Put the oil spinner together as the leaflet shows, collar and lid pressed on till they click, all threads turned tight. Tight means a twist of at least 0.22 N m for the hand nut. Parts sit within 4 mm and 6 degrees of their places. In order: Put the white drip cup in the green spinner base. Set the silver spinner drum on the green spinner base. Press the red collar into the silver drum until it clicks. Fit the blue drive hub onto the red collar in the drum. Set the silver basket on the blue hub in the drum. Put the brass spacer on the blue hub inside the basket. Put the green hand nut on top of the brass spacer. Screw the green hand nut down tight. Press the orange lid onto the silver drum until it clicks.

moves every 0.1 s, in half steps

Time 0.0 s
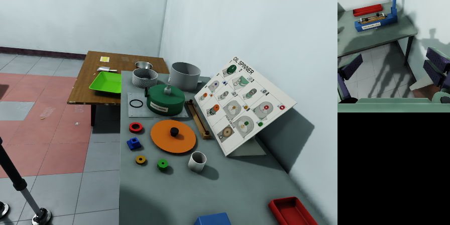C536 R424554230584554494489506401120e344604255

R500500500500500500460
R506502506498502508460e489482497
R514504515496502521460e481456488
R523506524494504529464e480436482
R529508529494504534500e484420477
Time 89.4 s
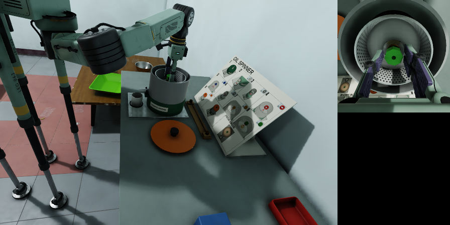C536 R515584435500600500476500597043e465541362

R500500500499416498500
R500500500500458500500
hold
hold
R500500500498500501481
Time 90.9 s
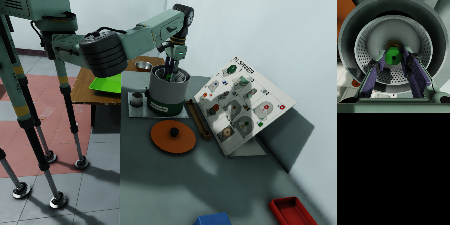C536 R515584435500600500461500592032e465542362

R500500500500606500500
R500500500500606500500
R500500500500608500500
R500500500500608500500
R500500500500606500500e492480502
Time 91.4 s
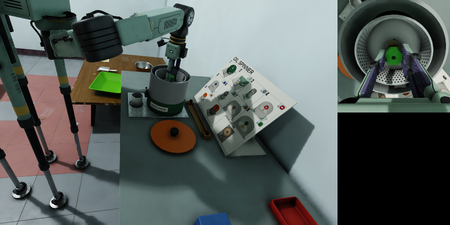C536 R515584435500600500555500583032e462533363

R500500500500606500500e496490500
R500500500500606500500e497496499
R500500500500606500500e499502498
R500500500500606500500e497494499
R500500500500606500500e502502499
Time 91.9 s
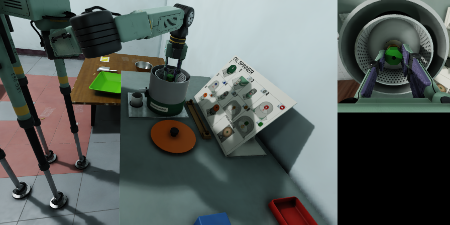C536 R515584435500600500600500501032e461531363

R500500500500608500500e499500498
R500500500500606500500e502508499
R500500500500606500500
R500500500500608500500e500500500
R500500500500608500500e502502499
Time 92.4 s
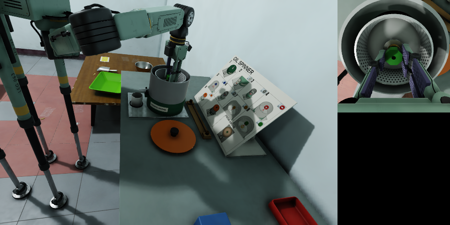C536 R515584435500600500555500417032e461531363

R500500500500608500500e502504499
R500500500500606500500e500500500
R500500500500606500500e500502500
R500500500500608500500e502504499
R500500500500608500500e498494501
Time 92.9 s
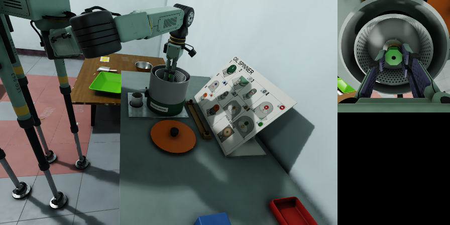C536 R515584435500600500460500408032e461532363

R500500500500608500500e500500500
R500500500500608500500e500500500
R500500500500606500500e503510498
R500500500500608500500
R500500500500608500500e491476505
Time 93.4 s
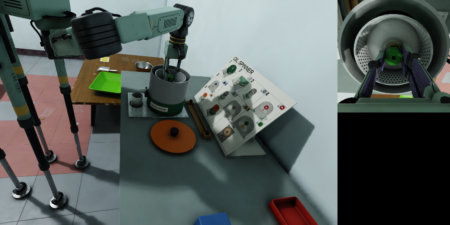C536 R515584435500600500401500484032e461532363

R500500500500582500500
R500500500500540500500
hold
hold
R500500500500500500511
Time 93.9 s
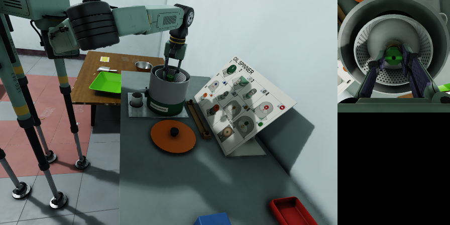C536 R515584435500600500402500521032e460528364

hold
hold
hold
R500500500500492500500
R500500500500456500500
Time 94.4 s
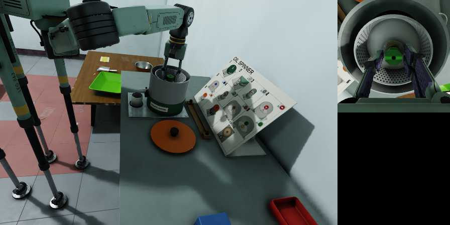C536 R515584435500600500402500519043e460528364

R500500500500418500500
R500502500500398500500
R500500500500396500500e516540495
R500500500500392500500
R500500500500394500500
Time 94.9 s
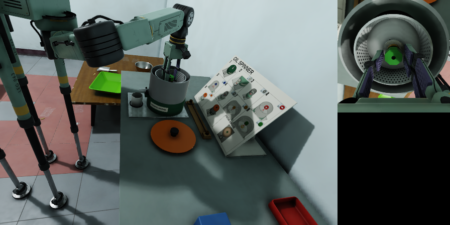C536 R515584435500600500423500436043e463538362

R500500500499396498500
R500500500499394498500e502506499
R500502500498394501500
R500500500498394501500e503504501
R501500502500394500500e497496499
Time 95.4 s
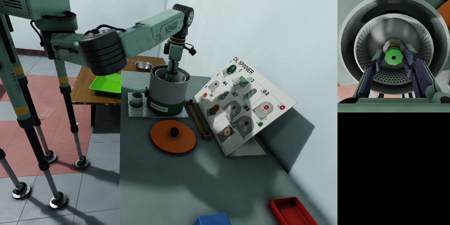C536 R515584435500600500510500400043e465541362

R500500500500394500500
R500500500500396500500e500500500
R500502500500394500500e497494499
R500500500500394500500e499500498
R500500500500396500500e497494499
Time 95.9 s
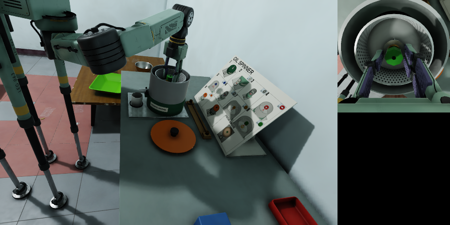C536 R515584435500600500588500453043e465541362

R500500500500394500500
R500498500500394500500e500500500
R500500500500394500500e498496501
R500500500500394500500
R500500500500394500500e500498500
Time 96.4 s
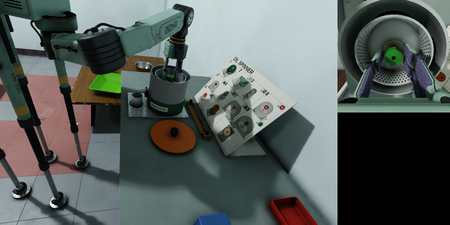C536 R515584435500600500588500547043e465542362

R500500500500394500500e498492501
R499500498499394498500e500502500
R500502500500394500500e500500500
R500500500500394500500
R500498500500394500500e500498500
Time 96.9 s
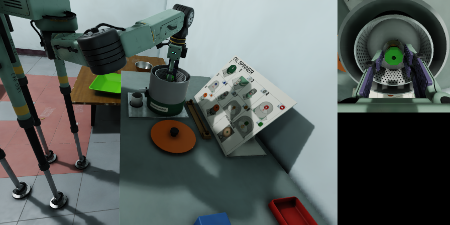C536 R515584435500600500509500600043e465541362

R500500500500396500500e498494501
R500500500499404498500
R500500500499438498500
R500500500500476500500
R500500500
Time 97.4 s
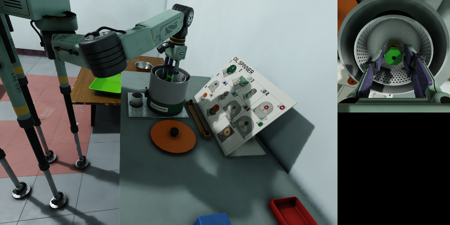C536 R515584435500600500446500584043e465543362

R500500500500500500481
hold
hold
hold
hold
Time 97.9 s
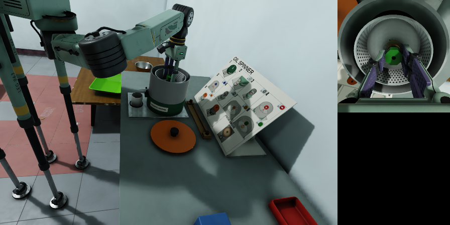C536 R515584435500600500446500584033e465543362

hold
hold
hold
R500500500500508500500
R500500500500544500500
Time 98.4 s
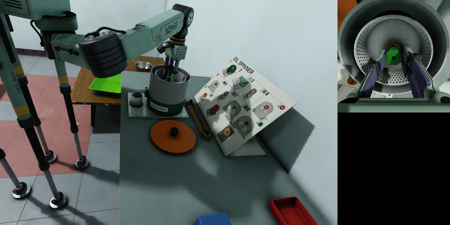C536 R515584435500600500447500585032e465543362

R500500500500584500500
R500500500500600500500
R500500500500604500500e486462504
R500500500500604500500
R500500500500604500500
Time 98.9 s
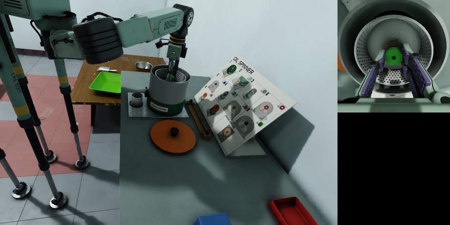C536 R515584435500600500532500595032e462534363

R500500500500608500500e494486501
R500500500500608500500
R500500500502608499500e502508499
R500500500502608499500
R500500500502606499500e502506499
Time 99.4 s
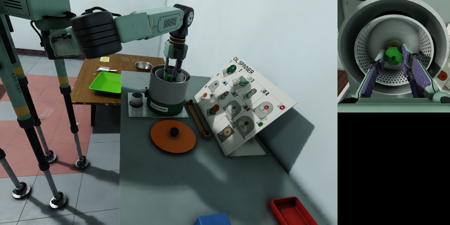C536 R515584435500600500597500526032e461532363

R500500500502608499500e501504497
R500500500502604499500e499500498
R500500500502606499500e499502498
R500500500502606499500e499502498
R500500500500606500500e501506497
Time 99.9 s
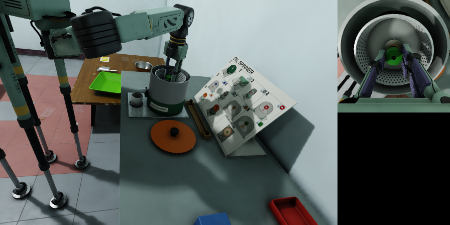C536 R515584435500600500575500434032e461532363

R500500500500608500500
R500500500502606499500e502506499
R500500500500604500500
R500500500500604500500e500500500
R500500500500608500500e501506497
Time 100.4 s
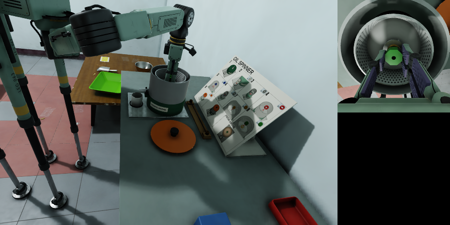C536 R515585435500600500486500401032e461532363

R500500500500606500500e497498499
R500500500500608500500e499500498
R500500500500604500500e499500498
R500500500500606500500e502506499
R500500500500606500500
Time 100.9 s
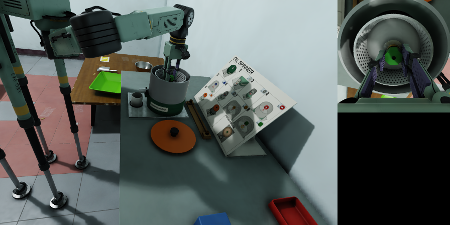C536 R515585435500600500410500457032e461532363

R500500500500604500500e490476503
R500500500500600500500
R500500500500564500500
hold
hold
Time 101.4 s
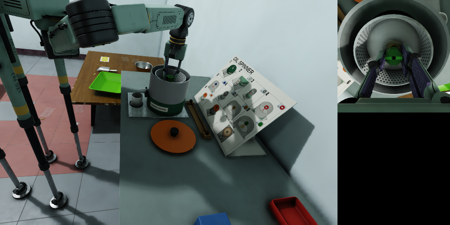C536 R515585435500600500402500522032e459527364

hold
R500500500500500500511
hold
hold
hold
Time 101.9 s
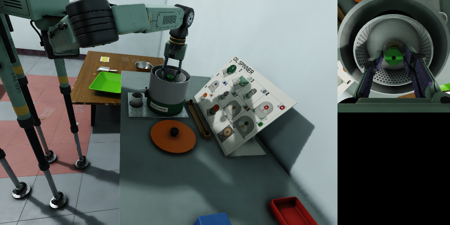C536 R515585435500600500402500522043e459527364

hold
hold
R500500500500476500500
R500500500500436500500
R500500500500406500500
R500500500500394500500
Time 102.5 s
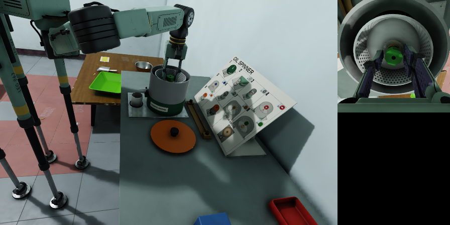C536 R515585435500600500402500482043e461531363

R500502500500394500500e517544493
R501500502500396500500
R501500502500396500500
R500500500499392498500
R500500500500394500500e503514498
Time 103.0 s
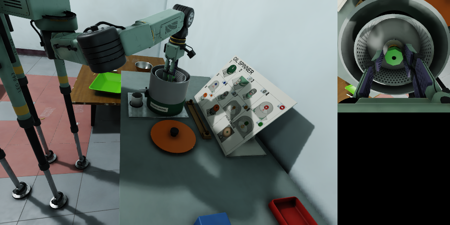C536 R515585435500600500462500408043e465541362

R500500500500396500500e500502500
R500500500500394500500
R500500500500394500500e497496499
R500502500500392500500
R500500500499394498500e500498500
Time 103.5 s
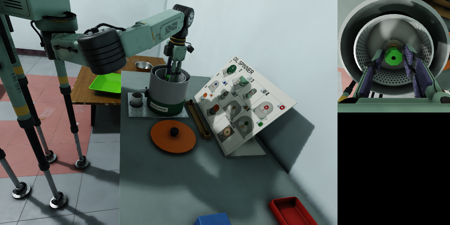C536 R515585435500600500555500416043e465541362

R500500500500394500500e497494499
R500500500500394500500
R500500500500394500500e500500500
R500500500500394500500e498494501
R498500501500394500500
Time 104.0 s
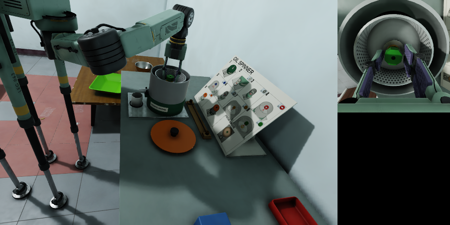C536 R515585435500600500600500500043e465541362

R500500500500396500500e501498502
R500500500500396500500
R499498498499394498500e500500500
R500502500500392500500e498494501
R500500500500394500500
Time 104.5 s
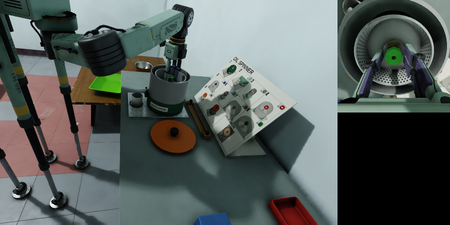C536 R515585435500600500556500583043e465541362

R500500500500396500500e498494501
R500500500500394500500e498494501
R500500500499394498500
R500500500499394498500e500500500
R500500500500418500500e496486500
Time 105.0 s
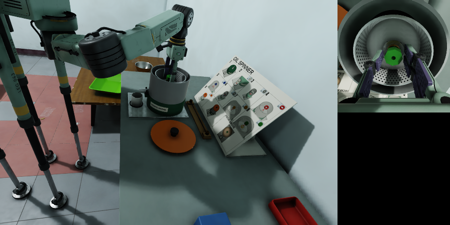C536 R515585435501600500462500593043e465542362

R500498500500460500500
hold
hold
R500500500500500500481
hold
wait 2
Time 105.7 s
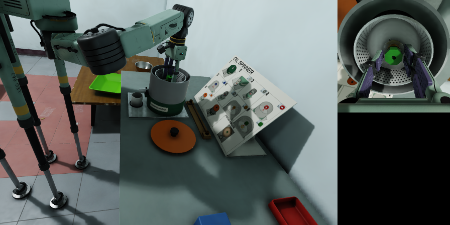C536 R515585435500600500446500584043e465541362

hold
hold
hold
hold
hold
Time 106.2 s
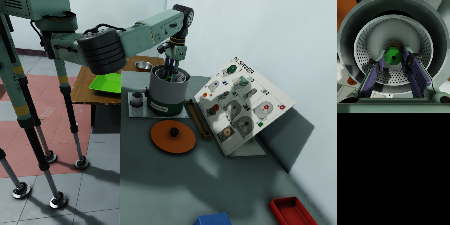C536 R515585435500600500446500584033e465541362

hold
R500500500500524500500
R500500500500566500500
R500500500500596500500
R500500500500604500500
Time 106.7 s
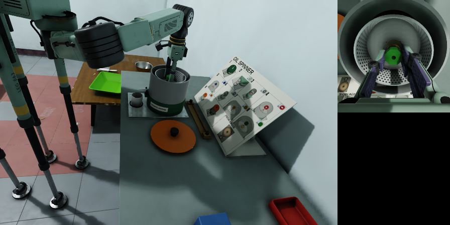C536 R515585435501600500494500600032e463537362

R500500500500606500500
R500500500500608500500
R500500500500606500500e496492500
R500500500500606500500
R500500500500606500500e502504499
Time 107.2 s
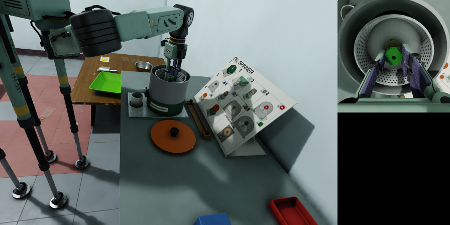C536 R515585435500600499580500560032e461531363

R500500500502606499500e499502498
R500500500502606499500e502512496
R500500500502606499500
R500500500502606499500e499502498
R500500500502608499500e499502498
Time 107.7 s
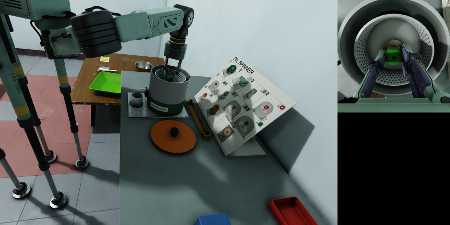C536 R515585435500600500594500466032e461532363

R500500500502608499500e499502498
R500500500502604499500e499502498
R500500500502606499500e496494500
R500500500502604499500e499502498
R500500500500608500500e499500498
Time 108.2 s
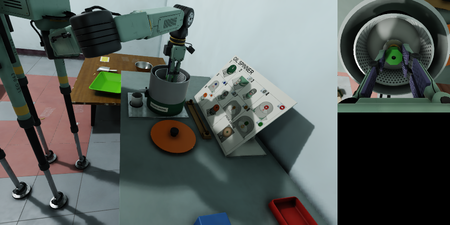C536 R515585435500600500525500403032e461532363

R500500500500608500500e503508498
R500500500500606500500
R500500500500606500500e499502498
R500500500500604500500e502506499
R500500500500606500500e500502500
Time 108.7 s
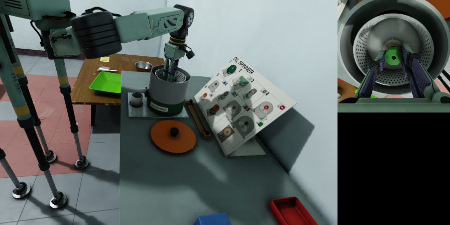C536 R515585435500600500433500425032e461532363

R500500500500606500500e500500500
R500500500500608500500e496492500
R500500500500608500500e502504499
R500500500500604500500
R500500500500580500500e494486501
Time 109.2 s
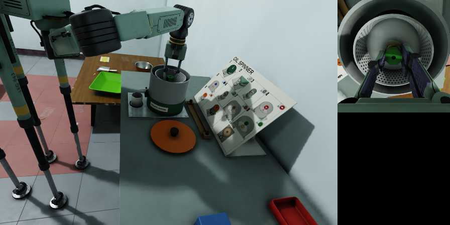C536 R515585435500600500401500513032e461531363

R500500500500540500500
hold
hold
R500500500500500500511
hold
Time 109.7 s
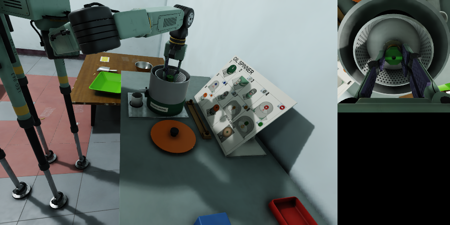C536 R515585435500600500403500523034e461530363

hold
hold
R500500500500492500500
R500500500500456500500
R500500500500418500500
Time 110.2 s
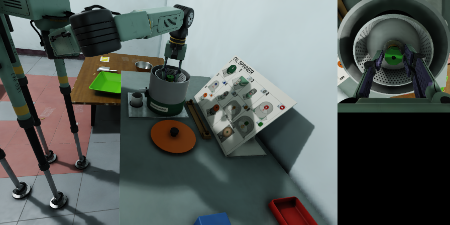C536 R515585435500600500400500501043e461531363

R500502500500398500500
R500500500499396498500
R500500500500394500500e514538496
R500500500500392500500
R500502500500394500500e506518499
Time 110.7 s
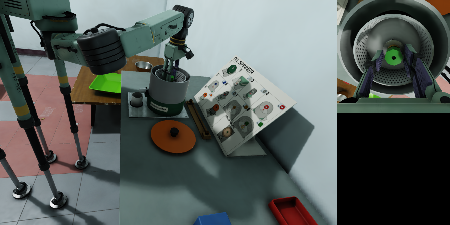C536 R515585435500600500443500418043e464541362

R500500500499394498500e500500500
R500500500500394500500
R500500500500396500500e498494501
R500500500500396500500
R500498500499394498500e504504502
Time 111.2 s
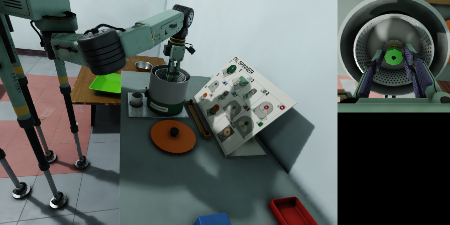C536 R515585435500600500537500407043e465541362

R500500500500392500500e498494501
R500502500500396500500
R500500500500394500500e500500500
R500500500500394500500e497494499
R500500500500394500500
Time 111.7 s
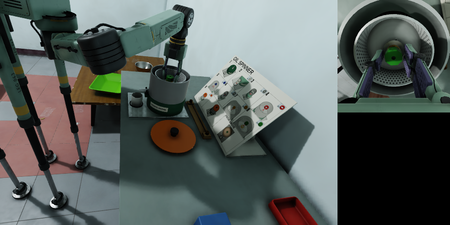C536 R515585435500600500598500479043e465541362

R500500500500394500500e500500500
R500500500500394500500e498494501
R500498500499394498500
R500500500499396498500e500500500
R500502500500392500500
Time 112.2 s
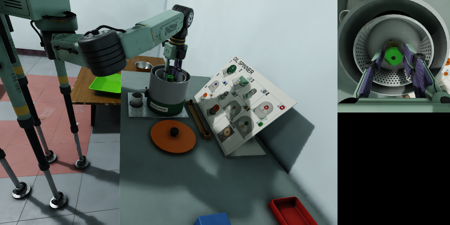C536 R515585435501600500573500569043e465542362

R500500500498392501500e498492501
R500500500500392500500e498492501
R500500500500396500500
R500500500500396500500e497496499
R500500500500396500500
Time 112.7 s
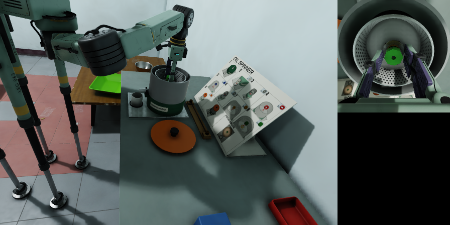C536 R515585435500600500483500599043e465541362

R500498500500402500500e505512501
R500500500500436500500
hold
hold
R500500500500500500481
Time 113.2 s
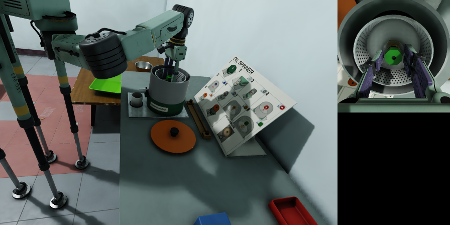C536 R515585435500600500447500585043e465543362

hold
hold
hold
hold
hold
